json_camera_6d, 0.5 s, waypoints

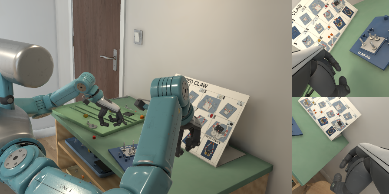R 102 151 761, -4 95 30, 67 -20 71, 8, tips 18 30 107, 18 63 108, 6 43 74. L -149 129 1240, -4 95 30, -97 3 -23, 8, tips 17 -31 106, 18 -63 108, 7 -44 74. Base. Camera 574, 5 -95 -30
{"right": {"position": [0.102, 0.151, 0.761], "rotation": [-0.739, -0.234, 0.632, 0.672, -0.196, 0.714], "gripper": 0.008, "thumb": [0.018, 0.030, 0.107], "index": [0.018, 0.063, 0.108], "middle": [0.006, 0.043, 0.074]}, "left": {"position": [-0.149, 0.129, 1.240], "rotation": [0.224, 0.301, -0.927, -0.974, 0.030, -0.225], "gripper": 0.008, "thumb": [0.017, -0.031, 0.106], "index": [0.018, -0.063, 0.108], "middle": [0.007, -0.044, 0.074]}, "base": [0.000, 0.000, 0.000]}

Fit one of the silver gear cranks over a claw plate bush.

{"right": {"position": [0.102, 0.151, 0.760], "rotation": [-0.739, -0.233, 0.632, 0.672, -0.196, 0.714], "gripper": 0.008, "thumb": [0.018, 0.030, 0.107], "index": [0.018, 0.063, 0.108], "middle": [0.006, 0.043, 0.074]}, "left": {"position": [-0.189, 0.111, 1.293], "rotation": [0.750, 0.229, -0.621, -0.660, 0.201, -0.724], "gripper": 0.009, "thumb": [0.017, -0.031, 0.106], "index": [0.018, -0.063, 0.107], "middle": [0.007, -0.044, 0.074]}, "base": [0.000, 0.000, 0.000]}
